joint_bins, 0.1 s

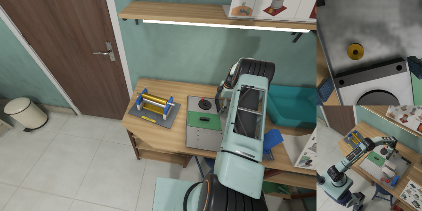R joints 14 68 -5 59 5 53 68, 650 -188 20, 0 0 -100, -100 -4 0, 135. Torso joints 405. Base. Camera -4 146 736, 63 9 -77, 14 -99 0

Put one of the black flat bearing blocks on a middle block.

128 129 128 126 128 129 128 208 128 128 128 128
